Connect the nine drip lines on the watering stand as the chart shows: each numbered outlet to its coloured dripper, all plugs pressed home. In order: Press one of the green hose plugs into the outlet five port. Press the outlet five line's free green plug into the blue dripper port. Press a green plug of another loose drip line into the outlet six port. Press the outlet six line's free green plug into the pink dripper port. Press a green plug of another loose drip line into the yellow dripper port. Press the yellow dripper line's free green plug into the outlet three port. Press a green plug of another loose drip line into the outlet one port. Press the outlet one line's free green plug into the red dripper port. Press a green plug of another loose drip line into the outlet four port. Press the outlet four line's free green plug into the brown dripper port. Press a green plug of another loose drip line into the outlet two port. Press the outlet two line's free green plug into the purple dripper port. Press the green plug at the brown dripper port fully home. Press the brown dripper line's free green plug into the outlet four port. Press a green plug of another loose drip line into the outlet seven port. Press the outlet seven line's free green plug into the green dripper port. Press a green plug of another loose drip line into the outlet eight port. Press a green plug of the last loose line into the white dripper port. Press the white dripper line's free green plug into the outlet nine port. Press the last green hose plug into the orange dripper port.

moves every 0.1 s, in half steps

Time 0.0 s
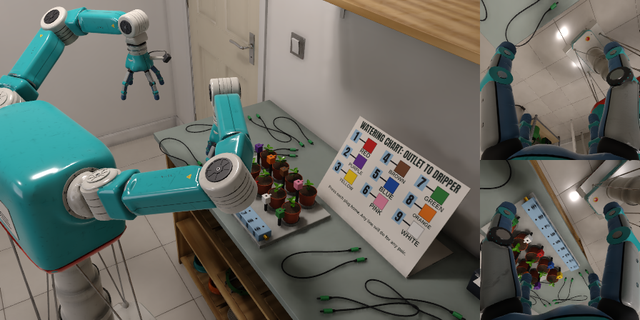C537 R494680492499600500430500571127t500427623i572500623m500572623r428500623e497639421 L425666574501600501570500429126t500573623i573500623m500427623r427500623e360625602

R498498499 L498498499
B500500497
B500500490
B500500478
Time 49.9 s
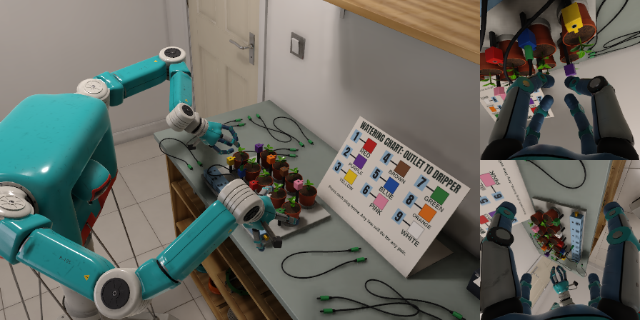C537 R518690448528577558405511531127t500427623i572500623m500572623r428500623e446683389 L497709562574563525446533578026t500518623i518500623m500478624r482500623e444663617

L493466577559550523500t500513500i512500499m500491499r487500500
L495474584559552523500t500514500i514500500m500489499r486500500
L499482592558552524500m500490500
L502490598558552524500t500505500r494500500
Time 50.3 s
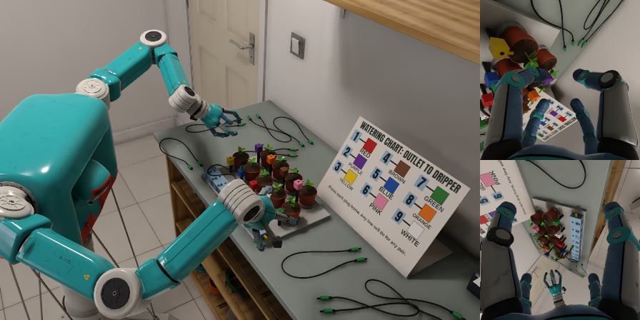C537 R518690449528577558405511531127t500427623i572500623m500572623r428500623e446683389 L496704581572565525478487597049t500531623i531500623m500469623r469500623e428652628

L504498602559554523500
L504506605559554523500
L506514609558554524500
L506520609558554524500
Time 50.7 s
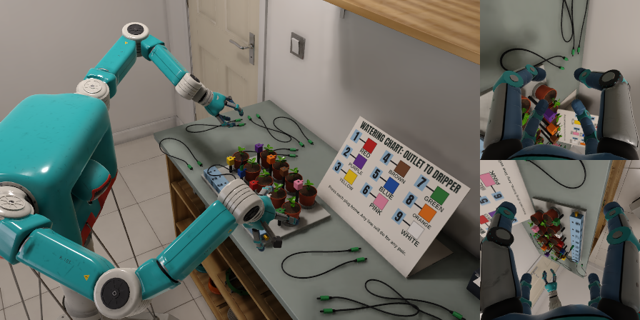C537 R518690449528577558405511531127t500427623i572500623m500572623r428500623e446683389 L498707604569567525522447582052t500533623i532500623m500467623r468500623e411648635

L507528607556556523500
L507534607556556523500
L509540606556556523500
L508544597556556523500
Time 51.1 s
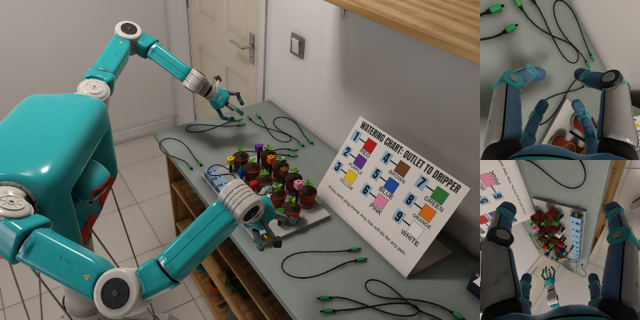C537 R518690449528577558406511531127t500427623i572500623m500572623r428500623e446683389 L500715626567570525559429539052t500533623i533500623m500467623r468500623e403648637

L507550592556556523500
L507552586555558522500
L506554578553558523500
L505554566552556522500e529512496
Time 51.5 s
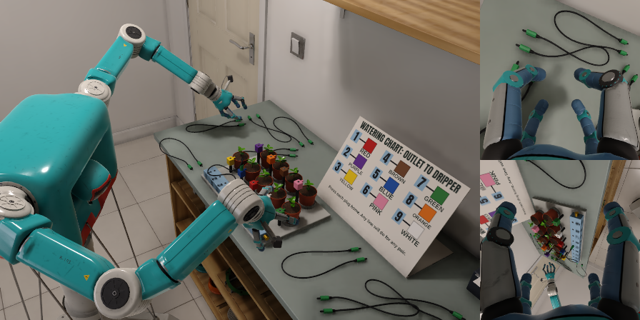C537 R518690449528577558406511531127t500427623i572500623m500572623r428500623e446683389 L501728644565571525576437482052t500533623i533500623m500467623r468500623e404650637

L504552555546550520500
L506544544535538514500
L499548533521520509500
L499542520
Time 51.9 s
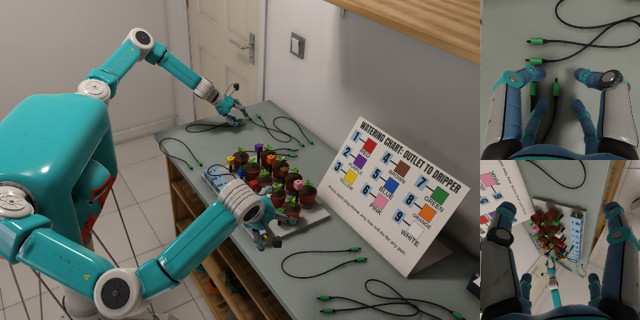C537 R518690449528577558406511531127t500427623i572500623m500572623r428500623e446683389 L502738652564572525573451453052t500533623i533500623m500467623r468500623e411654636

L500524510
L500506503500500500500
hold
hold
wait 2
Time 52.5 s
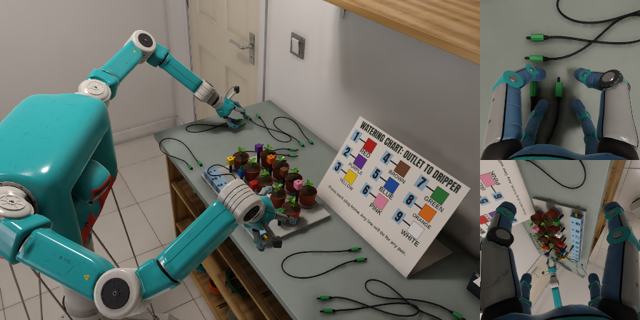C537 R518690448528577558406511531127t500427623i572500623m500572623r428500623e446683389 L502741653564572525573451453052t500533623i533500623m500467623r468500623e412656636

L499494502
hold
hold
hold
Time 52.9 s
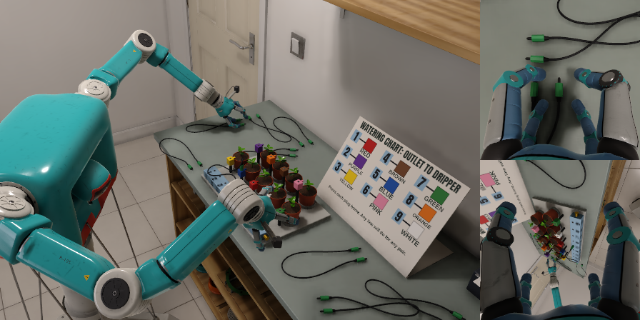C537 R518690448528577558406511531127t500427623i572500623m500572623r428500623e446683389 L502740653564572525573451453052t500533623i533500623m500467623r468500623e412655636

L497502500500502497500t500492500i491500500m500508500r509500500
L496508502t500488500i488500500m500512500r512500500
L496518502t500488500i488500500m500512500r512500500
L498526499t500496499i494500498m500506498r506500498
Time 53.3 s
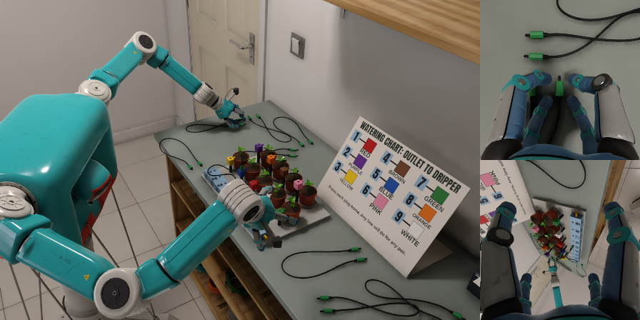C537 R518690448528577558406511531127t500427623i572500623m500572623r428500623e446683389 L502744653565572525572451452030t500521623i522500623m500478623r478500624e412657636

L497524500t500489495i484500493m500516493r516500493
L499514502t500497499i495500498m500505498r505500498
L500504500t500490496i486500494m500513495r514500494
Lt500487493i482500489m500518490r519500489
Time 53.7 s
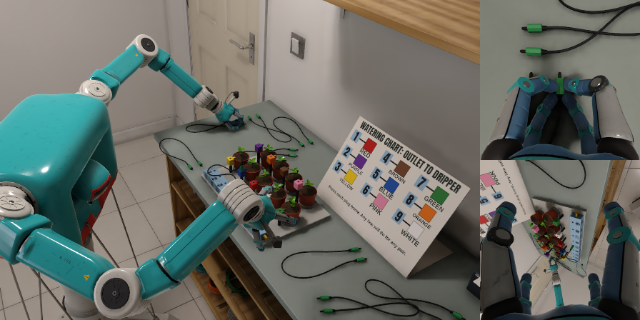C537 R518690448528577558406511531127t500427623i572500623m500572623r428500623e446683389 L502747653565572525572450452012t500513620i510500618m500488619r489500619e414659636

Lt500485492i479500488m500520488r521500487
L497498500t500509505i512500507m500491505r490500505
Li517500509m500489506r488500506
Lm500487506r487500506
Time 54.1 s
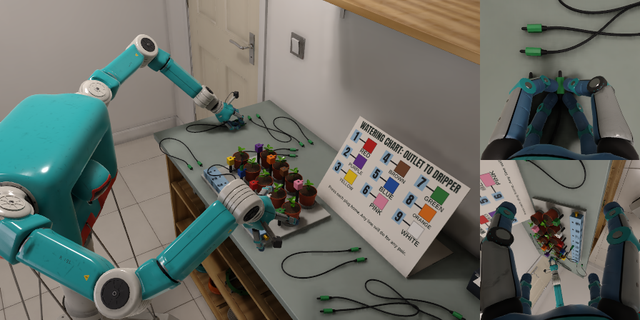C537 R518690448528577558406511531127t500427623i572500623m500572623r428500623e446683389 L502746653566571525572450452018t500517622i516500622m500485622r485500622e414660636

Li508500503m500488504r488500504
Li501500500m500489503
Lr490500502
Lm500490503
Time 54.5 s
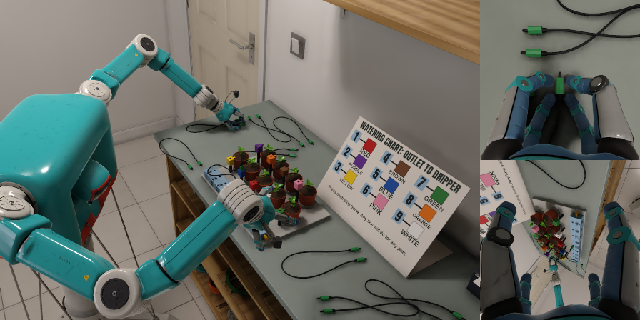C537 R518690448528577558406511531127t500427623i572500623m500572623r428500623e446683389 L502746653566571525572450452024t500519623i520500623m500482623r482500623e414659636

L496508502m500490503r491500503
L496510502t500499499i498500499m500497501r497500501
L496512502500500503500t500492497i489500496m500508497r508500497
L496514502t500487493i481500490m500517491r517500491
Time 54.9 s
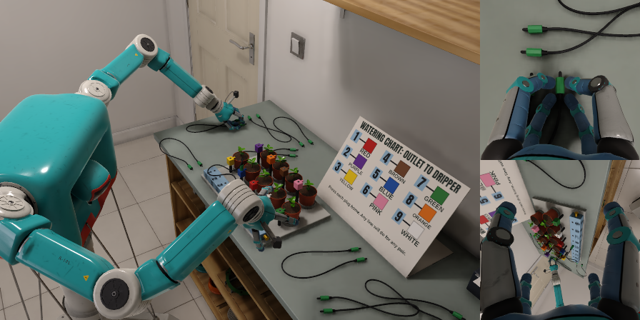C537 R518690448528577558406511531127t500427623i572500623m500572623r428500623e446683389 L502746654565572525573451452015t500515622i514500621m500486621r486500621e414659636

L499514502t500482490i475500484m500524485r524500485
L499508502t500488493i483500489m500517489r517500490
L499508502t500491495i485500491m500519488r519500488
Lt500491495i483500489m500521486r521500486
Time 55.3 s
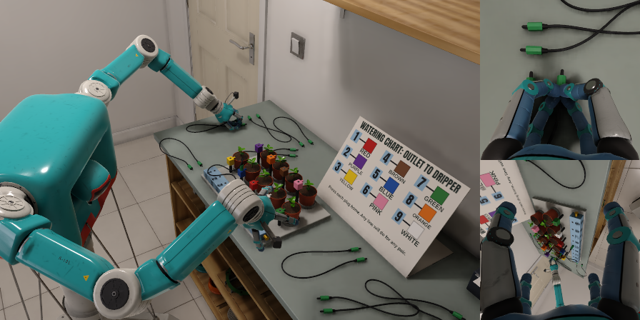C537 R518690448528577558406511531127t500427623i572500623m500572623r428500623e446683389 L502747654565572525573451452002t500506617i506500617m500491619r490500619e414660636

hold
L500508500t500490494m500521485r522500485
L500506500i482500488
L500502500m500522485
L500492500
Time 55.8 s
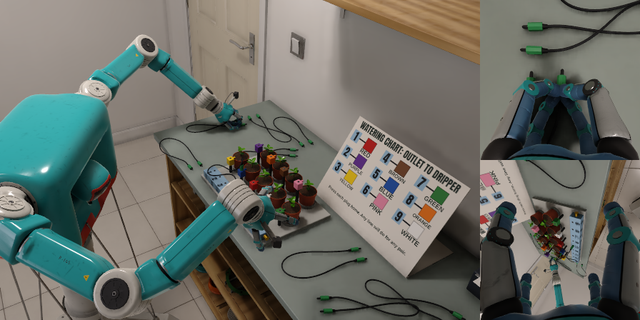C537 R518690448528577558406511531127t500427623i572500623m500572623r428500623e446683389 L502747654565572525573451452001t500506618i506500617m500491620r490500619e414660636

L500480500t500490493m500522484r523500484
L500466500t500489493i482500487
L497466500t500493496i486500491m500518488r519500488
L497478500t500495498i489500494m500515491r516500491
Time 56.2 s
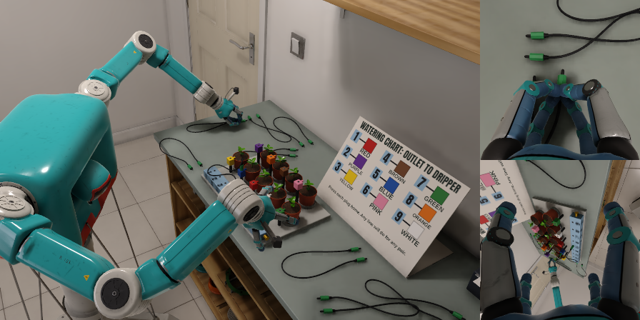C537 R518690448528577558406511531127t500427623i572500623m500572623r428500623e446683389 L502742654565572525573451452001t500506618i505500618m500492620r490500620e412656636

hold
L500496500t500493496m500516490
Li488500493r517500490
L498490496
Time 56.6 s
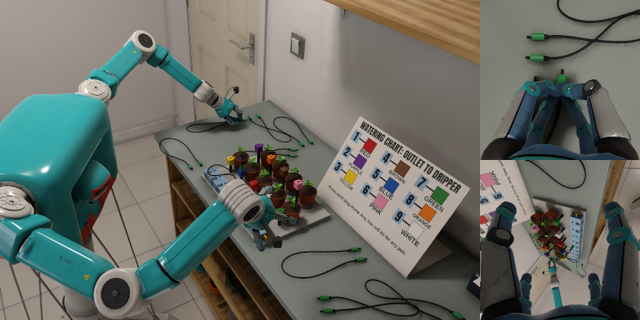C537 R518690448528577558406511531127t500427623i572500623m500572623r428500623e446683389 L502741654565572525573451452002t500507619i505500618m500491620r490500620e412656636

L499468486
L499444473494494498500i488500492m500517489
L500428453473472488500
L499420432453450482500
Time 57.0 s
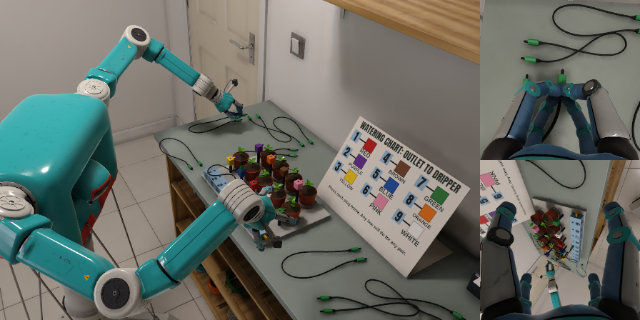C537 R518690448528577558406511531127t500427623i572500623m500572623r428500623e446683389 L502730646565572524575442469002t500507619i505500619m500491620r490500620e408651636

L499418413445440478500
L500418399444438480500t500491494i486500490m500519487r519500487
L501424392446440481500t500489493i483500488m500522485r522500485
L502430385447442479500t500487491i481500485m500524482r525500482
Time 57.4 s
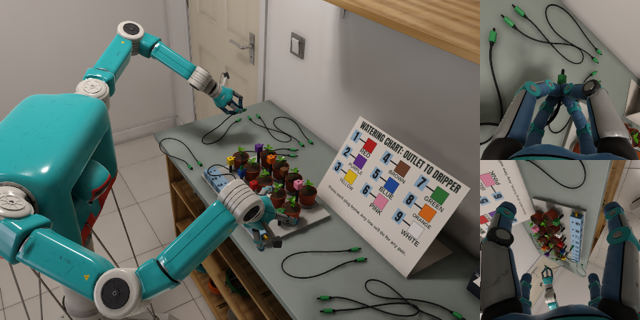C537 R518690448528577558406511531127t500427623i572500623m500572623r428500623e446683389 L502713624566571525565430528001t500506619i505500618m500492621r490500620e405648636

L502442382450446479500t500487491i480500485
L501448376450446479500
L501458373450446482500
L501466371450446482500m500524481e581500468
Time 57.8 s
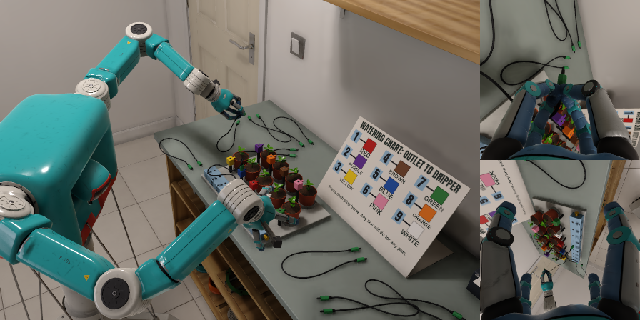C537 R518690449528577558406511531127t500427623i572500623m500572623r428500623e446683389 L503703598566570525535441573001t500506619i505500618m500492621r490500621e414647633

L502476369450446482500t500487491e591502459
L500484368450448482500e597504445
L500496368448446481500
L500504368450446479500
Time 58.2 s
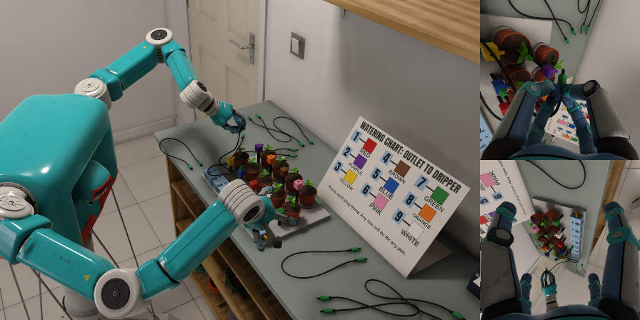C537 R518690448528577558406511531127t500427623i572500623m500572623r428500623e446683389 L504701569567570525494471596000t500506619i505500618m500492621r490500621e435649622

L500514368447444479500
L501524371444442480500
L501536376444442480500
L500546381444442477500
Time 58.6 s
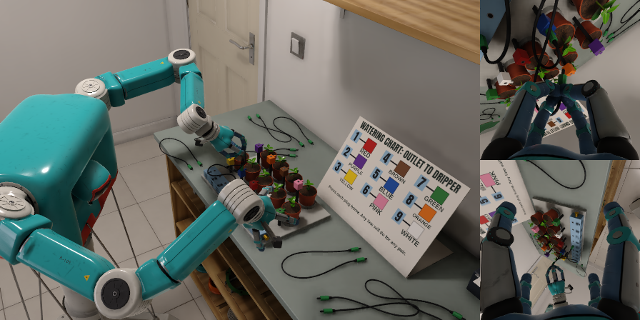C537 R518690448528577558406511531127t500427623i572500623m500572623r428500623e446683389 L504708542567570525453513588000t500506619i505500618m500492621r490500621e455659602

L498552389442440476500e553574396
L498556402443442478500e535574407
L498558421454454483500
L498556439471470489500
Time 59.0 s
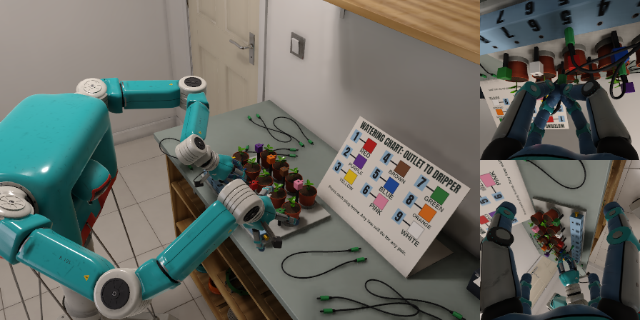C537 R518690448528577558406511531127t500427623i572500623m500572623r428500623e446683389 L504720523567569526431547554000t500506619i505500618m500492621r490500621e463674582

L498552459487486494500t500490494i484500489m500520486r521500486
L498540475t500493496i487500492m500517489r518500489
L498520490
L498504499498502499500t500492495
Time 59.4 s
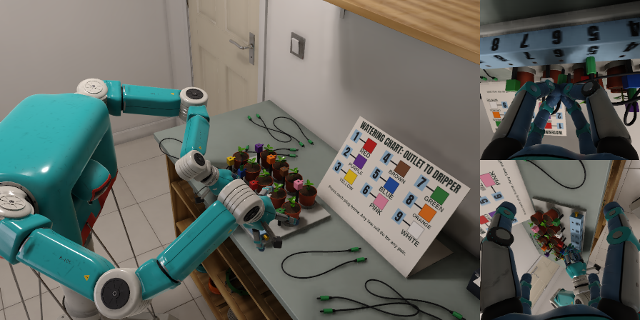C537 R518690448528577558406511531127t500427623i572500623m500572623r428500623e446683389 L504728518568569526430550550001t500506620i505500619m500492621r490500621e464681576

L499498502
hold
hold
L494502501490500497500
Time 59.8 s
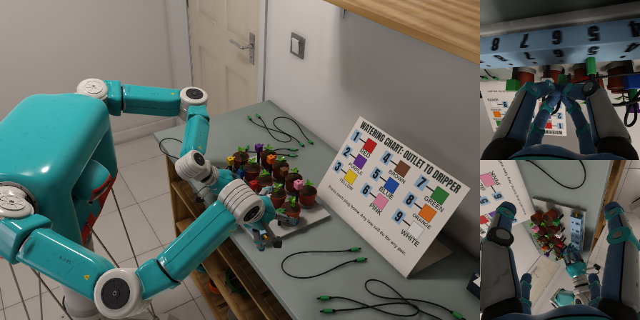C537 R518690448528577558406511531127t500427623i572500623m500572623r428500623e446683389 L504728518568569524430552550001t500506620i505500619m500492621r490500621e464682576

L490510500482500493500
L493512499487500494500
L497510500
L500510500
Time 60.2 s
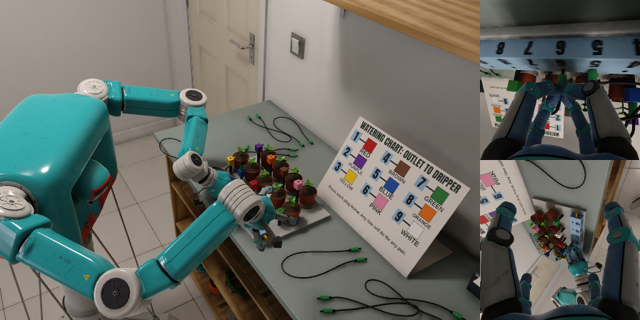C537 R518690448528577558406511531127t500427623i572500623m500572623r428500623e446683389 L504731518570568519432557545001t500506620i505500619m500492621r490500621e462685579

L500508500
L497506500t500490494i485500490m500519487r520500487
Lt500488493i483500488m500522485r522500485
L497504500t500487491i481500485m500524482r525500482
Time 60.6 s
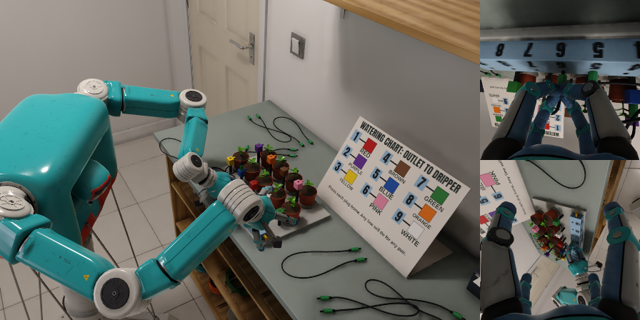C537 R518690448528577558406511531127t500427623i572500623m500572623r428500623e446683389 L504731518571568519432558545001t500506620i505500619m500492621r490500621e462685579

Lt500486490i479500484m500525481r526500481
L497504500
L497510500
L497516500
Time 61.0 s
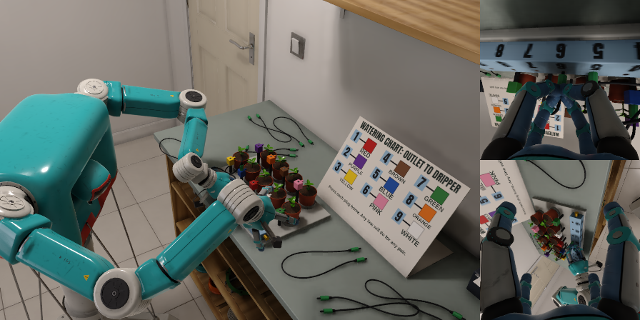C537 R518690448528577558406511531127t500427623i572500623m500572623r428500623e446683389 L504732518571568519432558545001t500506620i505500619m500492621r490500621e462685579

L497520500
L497524500
L497528500e500506497
L497526500e500506497
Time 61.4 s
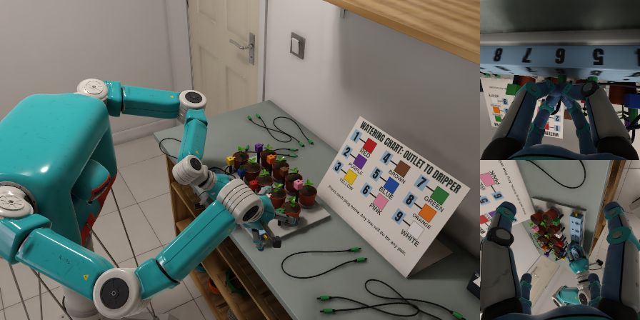C537 R518690449528577558406511531127t500427623i572500623m500572623r428500623e446683389 L504733518572567519433559545001t500506620i505500619m500492621r490500621e462686579

hold
hold
hold
L497514500
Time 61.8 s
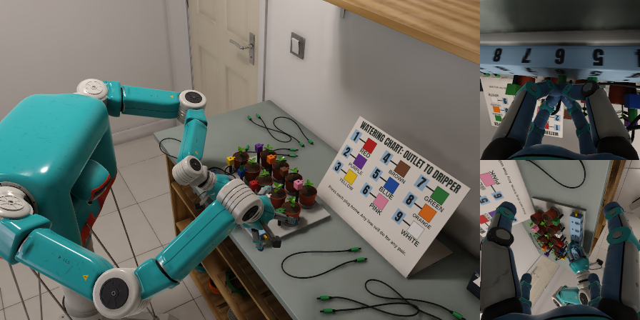C537 R518690448528577558406511531127t500427623i572500623m500572623r428500623e446683389 L504733518572567520433559545001t500506620i505500619m500492621r490500621e462686578

L497504500
L497498500
L497494500
L497494500
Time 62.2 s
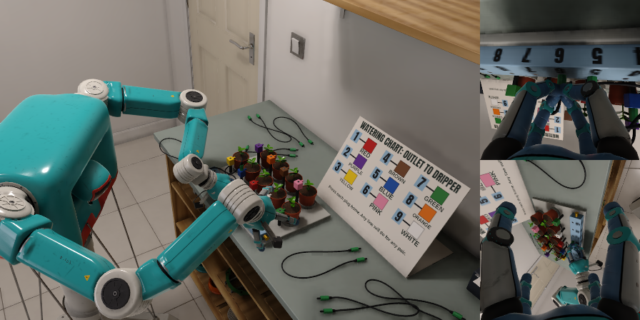C537 R519690448528577558405511531127t500427623i572500623m500572623r428500623e446683389 L504733518570568519432557545000t500506620i505500619m500492621r490500621e462685579

L497494500t500488492i482500487m500523484r523500484
Lt500492495i487500491m500518488r519500488
hold
Lr518500489
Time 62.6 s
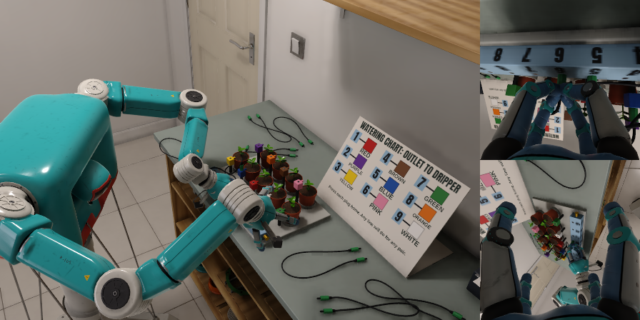C537 R519690448528577558406511531127t500427623i572500623m500572623r428500623e446683389 L504733518570569519432557545001t500506620i505500619m500492621r490500621e462685579

Lt500496497i492500495m500512492r513500492
Lt500504501i503500501m500501499r502500499
Lt500509503i510500504m500493502r495500502
Lt500509503i511500504m500492502r493500502
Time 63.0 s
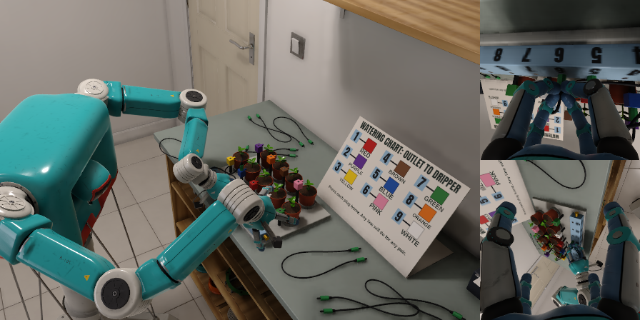C537 R518690448528577558406511531127t500427623i572500623m500572623r428500623e446683389 L503733518570569519432557545010t500512622i510500621m500489622r488500622e462685579

Lt500506502m500492502r493500502
L496494502t500504501i506500501m500493501r494500501
L485476503m500497500r497500500
L471450510502502501500r499500500
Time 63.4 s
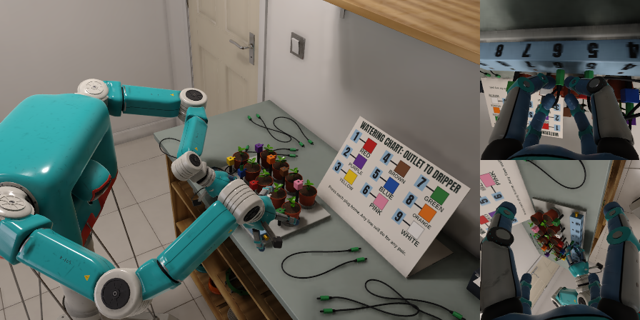C537 R519690448528577558406511531127t500427623i572500623m500572623r428500623e446683389 L502729518570569519432557545022t500517623i517500623m500482623r482500623e462684579

L468428533515512510500
L472418562532526521500
L484420588544540531500
L497428604549550538500t500504500i504500501m500496500r497500500e466406591
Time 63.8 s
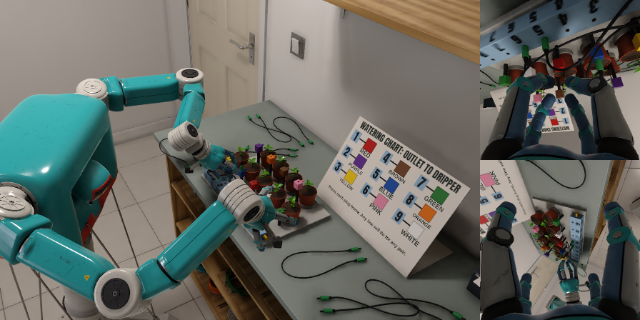C537 R518690448528577558405511531127t500427623i572500623m500572623r428500623e446683389 L497713533562575522437531571023t500518623i518500623m500482623r482500623e461671591

Re500500500 L507438614549554541500t500509500i509500501m500491500r492500500e451412594
L511446621545554540500i509500500m500492500r492500500e439426592
L518456626541554539500i506500500
L521464629538554539500
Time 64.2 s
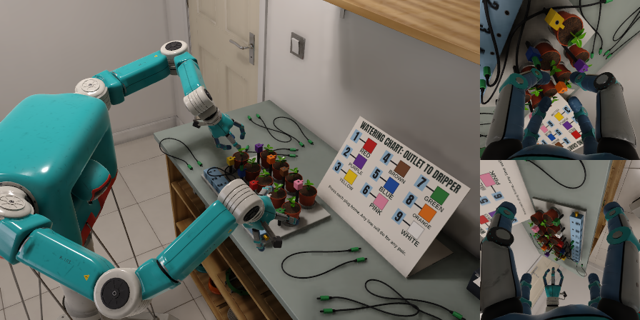C537 R518690448528577558405511531127t500427623i572500623m500572623r428500623e446683389 L500704559548584526468489594039t500526623i526500623m500474623r474500623e449655610

L522476630535556539500
L525486630534558541500
L525502630532560542500
L526520625530564543500
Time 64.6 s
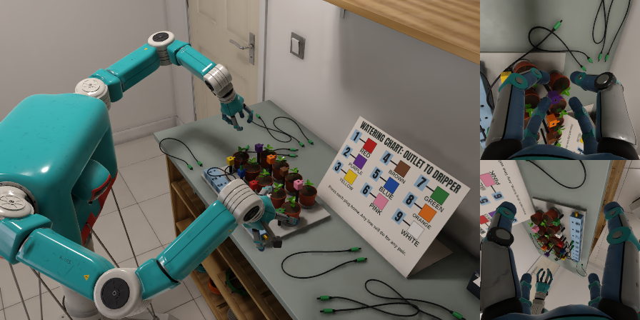C537 R518690448528577558406511531127t500427623i572500623m500572623r428500623e446683389 L505703587532590529516464592040t500527623i526500623m500473623r474500623e437651621

L525546617526566544500
L524568606523568548500
L519592583518564544500e515530494
L514608561514560540500e528538485
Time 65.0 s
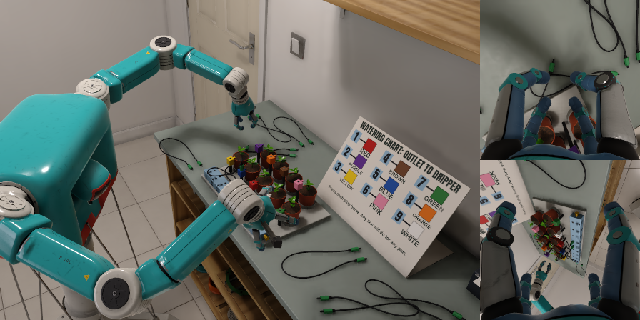C537 R518690448528577558406511531127t500427623i572500623m500572623r428500623e446683389 L509720608515594531567467567040t500527623i526500623m500473623r474500623e436655623

L508608538510548532500
L503598521506534524500
L501578508504520511500
L499556502
